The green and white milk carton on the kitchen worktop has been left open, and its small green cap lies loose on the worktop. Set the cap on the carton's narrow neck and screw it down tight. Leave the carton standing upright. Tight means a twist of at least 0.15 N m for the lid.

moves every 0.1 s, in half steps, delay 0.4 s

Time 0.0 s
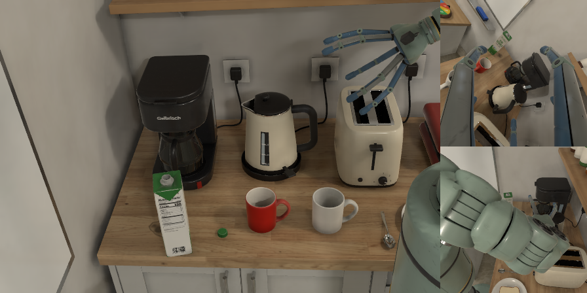C537 R560661524413550503503499600183t500400692i595469692m559581692r441581692l405469692e635585485

hold
R492502497502498500500t500506500i494502500m497495500r503495500l506502500
R479502491504498500500t500512500i489504500m493491500r507491500l511504500
R465504485510494499500t500511500i489503500m493491500r507491500l511503500
R450506480516492499500t500508500i490503500m494491500r506491500l510503500
R438506474524486500500t500505500i490503500m494491500r506491500l510503500
R428508471530482500500t500505500i490503500m494491500r506491500l510503500
R428512471536480497500t500506500i490503500m494491500r506491500l510503500
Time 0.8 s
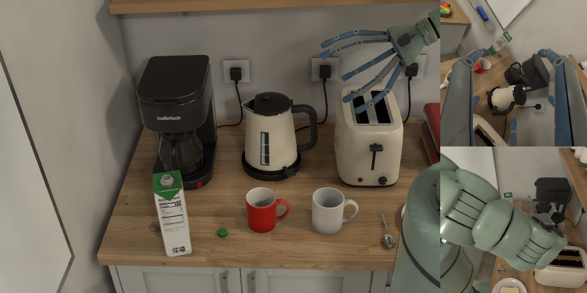C537 R557661523413550503502497600168t500410692i586472692m553573692r447573692l414472692e634585484

R426516469544476497500t500508500i490503500m494491500r506491500l510503500
R426516469550472498500t500508500i490503500m494491500r507491500l511503500
R426518469552470498500t500509500i489503500m493491500r507491500l511503500
R426520471552470494500t500509500i489503500m493491500r507491500l511503500
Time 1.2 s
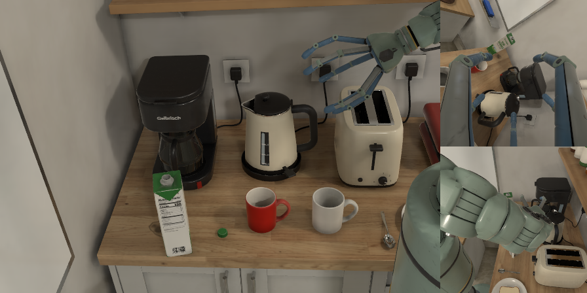C537 R544663518413549503491478597144t500418692i573476692m545562692r455562692l427476692e630587483

R428522471551470490500t500509500i489504500m493491500r507491500l511504500
R428526471551468482500t500509500i489504500m493491500r507491500l511504500
R428530471550466476500t500509500i489504500m493490500r507490500l511504500
R430532471550464470500t500510500i489504500m493490500r507490500l511504500
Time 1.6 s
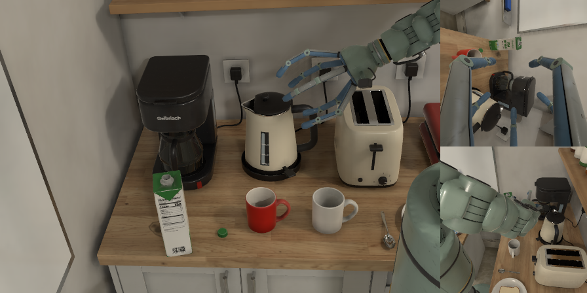C537 R528667511413550503472446579117t500430692i559481692m536550692r464550692l441481692e624591481

R432536473548462466500t500510500i488504500m493490500r507490500l512504500e373446515
R434542475543460463500t500512500i488504500m493490500r507490500l512504500
R436550477541458461500t500512500i488504500m493490500r508490500l512504500
R438552476537454463500t500512500i494502500m497495500r503495500l506502500
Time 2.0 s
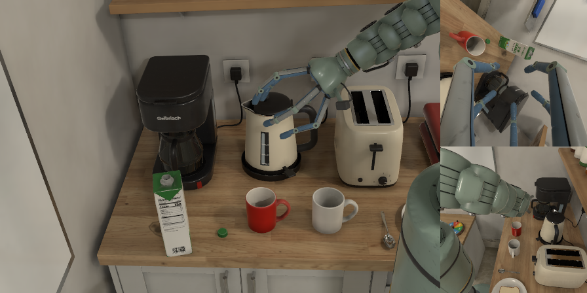C537 R513673505420560502447428545089t500442692i545485692m528538692r473538692l455485692e612592483

R442554480535452463500t500513500i494502500m497495500r503496500l505502500
R447560482533450463500t500513500
R451562484531448464500t500505499i490503498m494492498r506492498l510503498
R459568485525446464500t500514495i478507492m486481492r514481492l523507492
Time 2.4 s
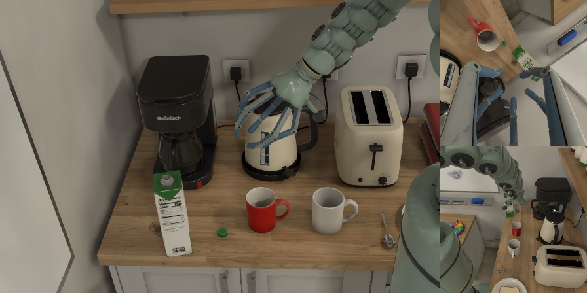C537 R500683500438578501422438503058t500458692i530490692m518525692r482525692l470490692e583582485

R463572487521444464500t500505499i497501499m498497499r503496499l504501499
R467574490517446465500t500499502i509497503m506508503r494508503l491497503
R471574492513452465500
R477578490510460467500t500497501
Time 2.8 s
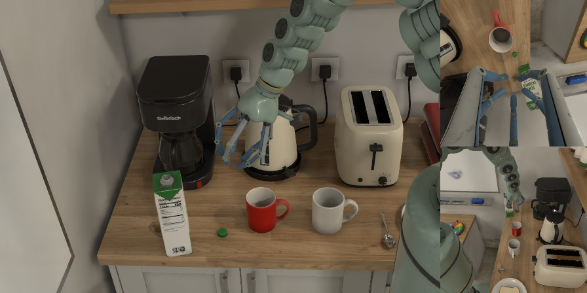C537 R491697496460592500416464459038t500471691i521493690m513518690r487518690l479493690e551581480

R481582491506468471500l498499500
R485582493503476480500
R488582495501482488500i501500500
R490578497502490494500
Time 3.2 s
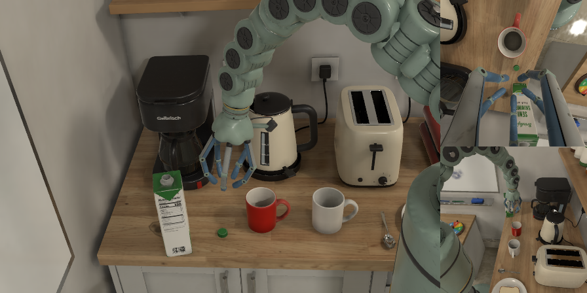C537 R486713494485599499432489427041t500473692i524492692m516521692r484521692l476492692e525592474

R492572499502496498500
R494560498
R496550500
R496536500
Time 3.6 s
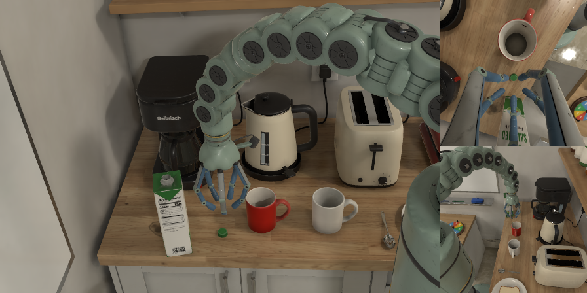C537 R483730492500600499445499417043t500473692i526492692m516522692r484522692l474492691e512610472

R498526498
R498514498
R500506500
hold
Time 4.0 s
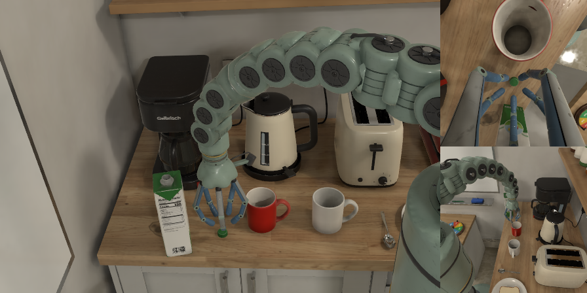C537 R482742492501600499445500416043t500473692i526492692m516522692r484522692l474492691e509623473

hold
hold
R500502500
R498508498
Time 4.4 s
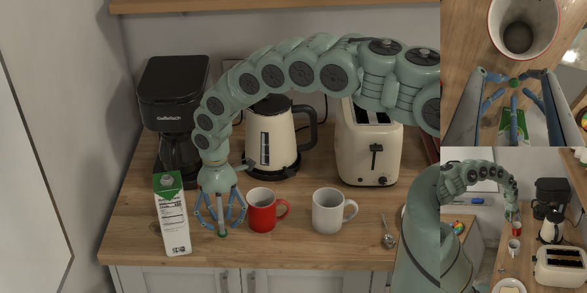C537 R481745492500600500445500416043t500473692i526492692m516522692r484522692l474492691e509627472

R498512498
R498512498
R500512498
R500512496
R498512496
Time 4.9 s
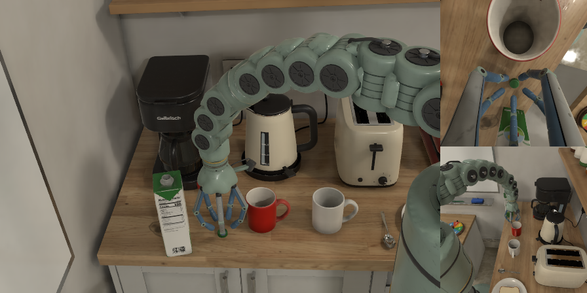C537 R481746492500600500445500416043t500473692i526492692m516522692r484522692l474492691e509627472

R498512498
R500512500
R500512500
R500510500
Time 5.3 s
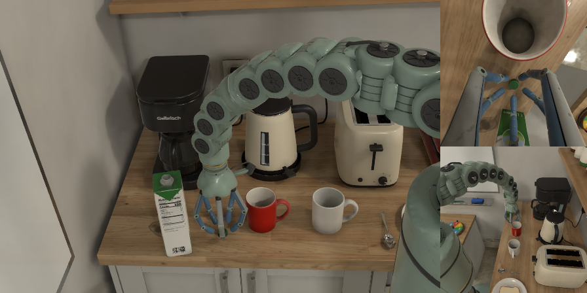C537 R481748491500600500445500416043t500473692i526492692m516522692r484522692l474492691e509629472

R500510502
R498510502
R500500500
hold
